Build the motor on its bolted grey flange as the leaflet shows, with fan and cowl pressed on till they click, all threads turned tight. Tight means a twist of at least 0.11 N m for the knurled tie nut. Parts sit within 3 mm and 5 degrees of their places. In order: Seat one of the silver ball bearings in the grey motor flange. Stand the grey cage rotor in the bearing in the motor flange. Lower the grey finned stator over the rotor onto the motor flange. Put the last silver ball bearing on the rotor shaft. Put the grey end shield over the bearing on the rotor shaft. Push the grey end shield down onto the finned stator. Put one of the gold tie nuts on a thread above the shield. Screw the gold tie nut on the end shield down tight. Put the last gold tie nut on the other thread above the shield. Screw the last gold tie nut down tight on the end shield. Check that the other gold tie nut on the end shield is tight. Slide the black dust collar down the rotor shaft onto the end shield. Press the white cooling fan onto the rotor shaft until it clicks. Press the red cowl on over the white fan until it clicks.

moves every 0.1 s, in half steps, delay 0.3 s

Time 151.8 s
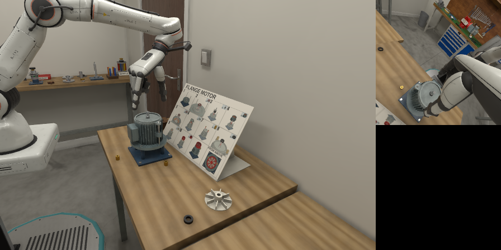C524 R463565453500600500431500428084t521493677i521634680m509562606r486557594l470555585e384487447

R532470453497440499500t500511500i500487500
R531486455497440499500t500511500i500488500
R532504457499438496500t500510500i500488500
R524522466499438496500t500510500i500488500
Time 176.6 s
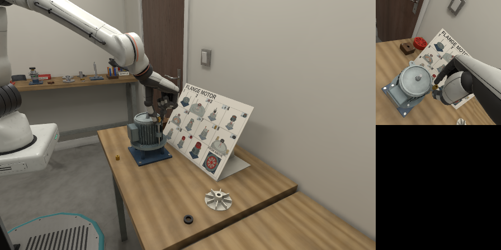C524 R473578446499600501566500575006t515546677i529584679m509563600r486558589l470558580e360473427

Rt509511498i494487496
Rt509505499i496492497
Ri496493497
Rt510504499i496493497
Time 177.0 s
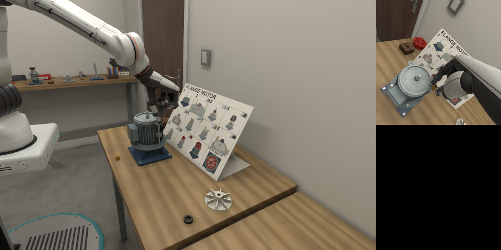C524 R473578446499600501566500575000t509556677i536576678m509563600r486558589l470558580e360473427

Rt510504499i495493497
Rt511505498i495492496
Rt512507497i496491496
Rt512508497i496491496
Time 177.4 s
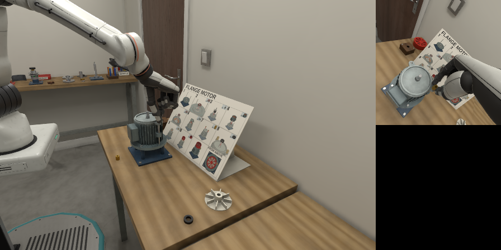C524 R473578446499600501566500575000t511556676i532577679m509563600r486558589l470558580e360474427

Rt511509497
Rt510510497
Rt505498500i499502500
Rt503495500i499505500
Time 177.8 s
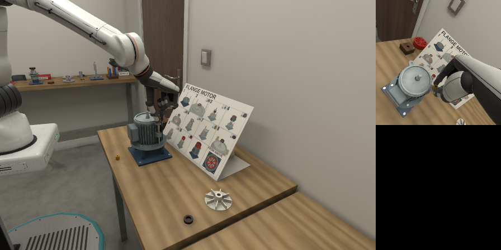C524 R473578446500600501566500575000t516551676i526580679m509563600r486558589l470558580e360474427

Rt502495500
Rt496497500i503503500
Rt489501500i509499500
Rt485506500i513495500
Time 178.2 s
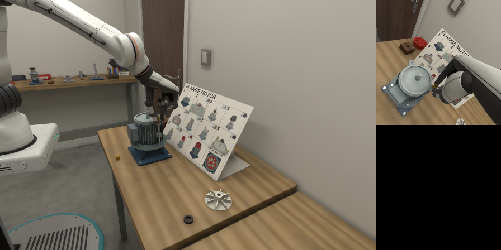C524 R473578446499600501566500575004t521548677i523583678m509563600r486558589l470558580e360474427

Rt488508500i511493500
Rt496509500i504492500
Rt505510499i498490498
Rt509511499i494488497
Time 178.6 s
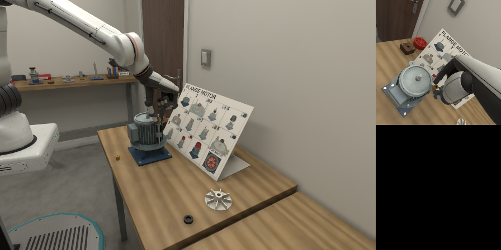C524 R473578446499600501566500575005t511547677i532583678m509563600r486558589l470558580e360473427

Rt510506500i496492498
Ri496493498
Rt510505499
Rt510505498i495493496
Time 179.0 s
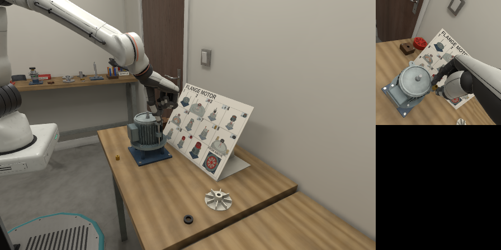C524 R473578446499600501566500575000t509556677i535575678m509563600r486558589l470558580e360473427

Rt511506497i495493496
Rt512507497i495492496
Rt512508497i496491496
Rt510509497i496490496
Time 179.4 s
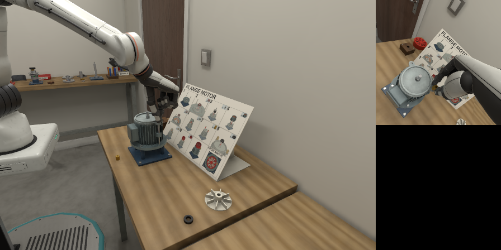C524 R473578446499600501566500575000t511554677i532577679m509563600r486558589l470558580e360474427

Rt509510497
Rt505499500i498501500
Rt503497500i499504500
Rt502495500i499505500
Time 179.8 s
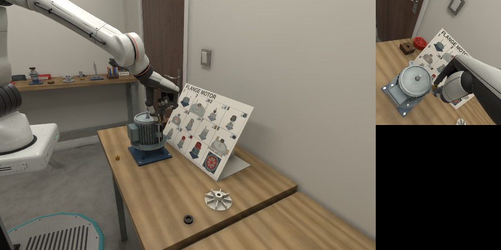C524 R473578446499600501566500575000t518550677i525580678m509563600r486558589l470558580e360474427

Rt499497500i502503500
Rt492500500i507501500
Rt486504500i512496500
Rt486508500i512493500
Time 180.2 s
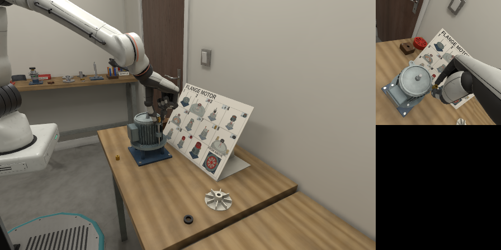C524 R473578446499600501566500575005t522546677i522583678m509563600r486558589l470558580e360474427

Rt492508500i507492500
Rt501509499i500491498
Rt508510499i496488497
Rt510510498i495488496
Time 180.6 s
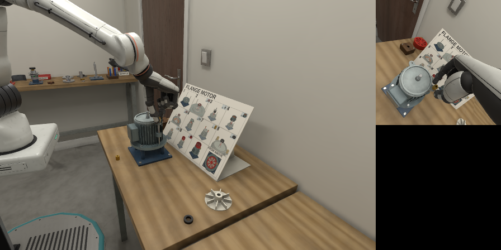C524 R473578446499600501566500575002t508548677i534581679m509563600r486558589l470558580e360474427

Rt509505500i496493498
Rt509504499i496493497
Rt510504499i495493497
Rt511505498i495493496
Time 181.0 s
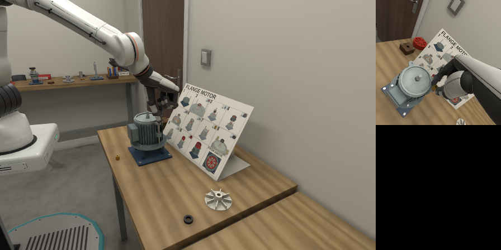C524 R473578446500600501566500575000t509557677i535575678m509563600r486558589l470558580e360473427

Rt511506498i495492496
Rt512507497i496491496
Rt512508497i496491496
Rt511509497i497490497
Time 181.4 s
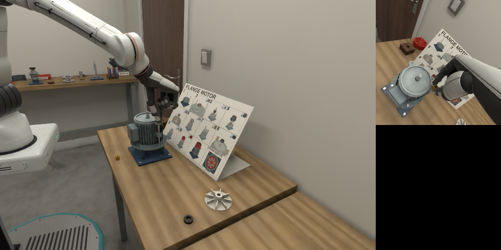C524 R473578446499600501566500575000t511554677i531578679m509563600r486558589l470558580e360474427

Rt509510497
Rt504497500i499502500
Rt503495500i499505500
Rt501495500i500505500
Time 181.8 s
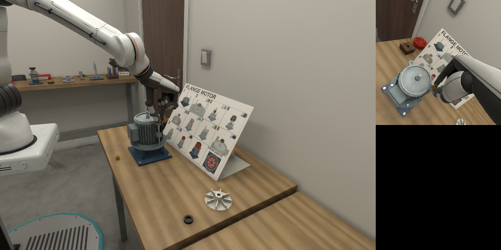C524 R473578446499600501566500575000t518550677i523580678m509563600r486558589l470558580e360474427

Rt495498500i505503500
Rt488502500i511498500
Rt485507500i513494500
Rt489508500i509492500
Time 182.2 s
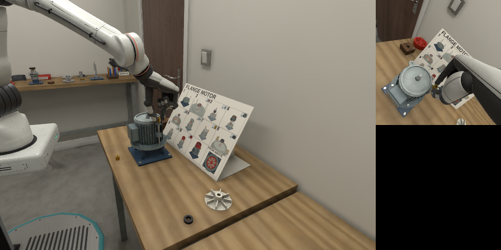C524 R473578446499600501566500575006t522546677i522584678m509563600r486558589l470558580e360474427

Rt498509500i503492499
Rt506510499i497489497
Rt509511499i494486496
Rt509505500i495492498
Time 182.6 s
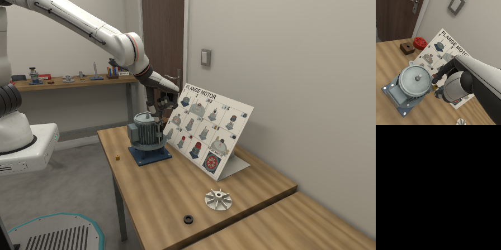C524 R473578446500600501566500575000t506550677i536581679m509563600r486558589l470558580e360474427

Rt509504500
Rt510504499i496493497
Rt511504498i496493496
Rt512505498i495492496
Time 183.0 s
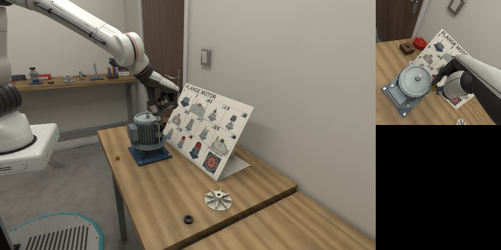C524 R473578446499600501566499575000t509557677i534576679m509563600r486558589l470558580e360473427

Rt512506497i495492496
Rt511507497i495491496
Rt511509497
Ri499490497
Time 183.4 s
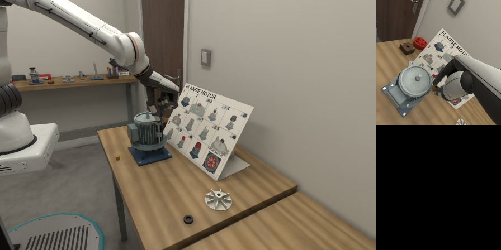C524 R473578446499600501566500575000t513554676i530579679m509563600r486558589l470558580e360474427

Rt505498500i499501500
Rt504495500i500504500
Rt503494500i500505500
Rt498497500i503503500
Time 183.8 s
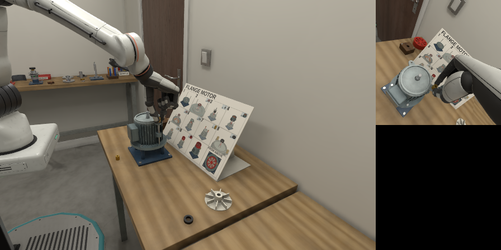C524 R473578445500600501566500575000t519550676i523580678m509563600r486558589l470558580e360474427

Rt490501500i508500500
Rt485505500i512495500
Rt487508500i512493500
Rt494508500i505492500
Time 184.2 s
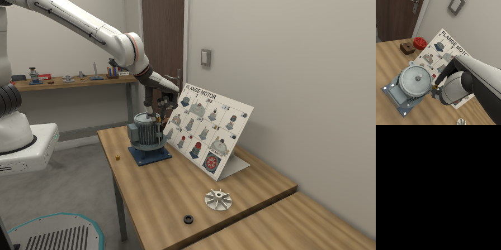C524 R473578446499600501566500575008t522545677i523585678m509563600r486558589l470558580e360473427

Rt503510499i499491498
Rt509511499i495487496
Rt510506499i495491497
Ri496493498
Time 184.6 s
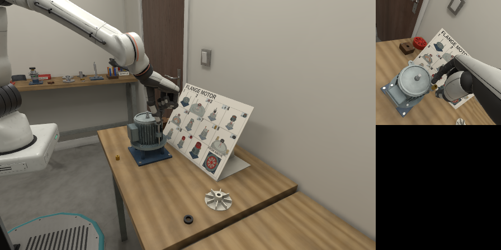C524 R473578446500600501566500575000t506552677i537580679m509563600r486558589l470558580e360474427

Rt509504499i496493497
Rt510505499i496493497
Rt510505498i495493496
Rt512506498i495492496
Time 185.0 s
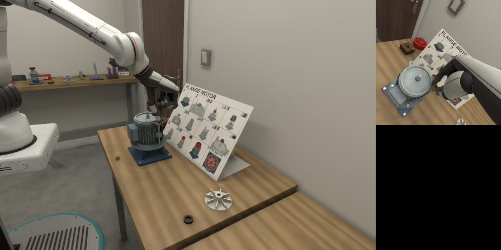C524 R473578446499600501566500575000t510556676i534576679m509563600r486558589l470558580e360473427

Rt512507497i495491496
Rt512508498i496490497
Rt511510497i498490497
Rt505499500i498501500
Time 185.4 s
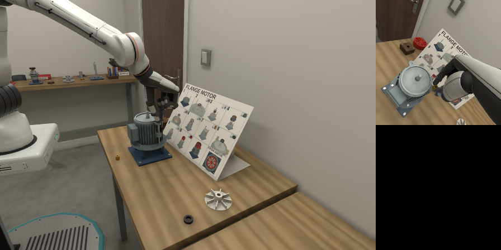C524 R473578446499600501566500575000t512553676i529579679m509563600r486558589l470558580e360474427

Rt503497500i499503500
Rt503495500i499505500
Rt500496500i501504500
Rt493499500i506501500
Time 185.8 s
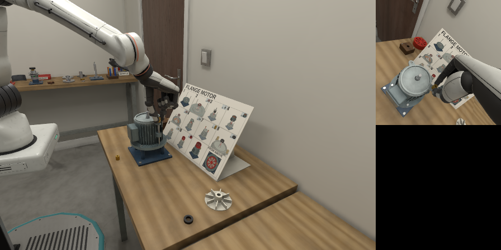C524 R473578445500600501566500575001t520549677i523581679m509563600r486558589l470558580e360474427

Rt487503500i511497500
Rt486507500i513493500
Rt491508499i508493499
Rt499509499i501492498
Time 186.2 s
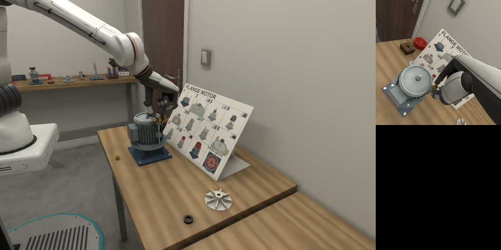C524 R473578446499600501566500575008t521545677i523585679m509563600r486558589l470558580e360473427

Rt507510499i496488497
Rt510511499i495488497
Rt509505500i496492498
hold
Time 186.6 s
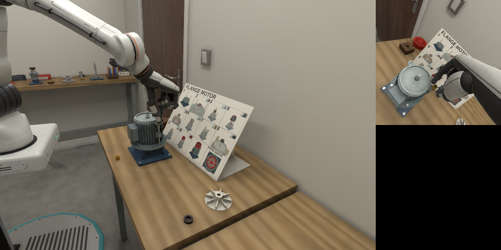C524 R473578446500600501566500575000t507553676i536578678m509563600r486558589l470558580e360474427

Rt510504499i496493497
Rt510505498i495493496
Rt511505498i494493496
Rt512507497i495492496
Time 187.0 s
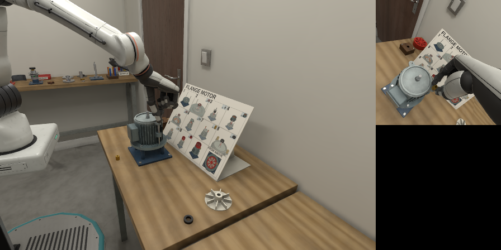C524 R473578446499600501566500575000t510556677i533576679m509563600r486558589l470558580e360473427

Rt512508497i496491496
Rt511510497i498490497
hold
Rt505498500i499502500
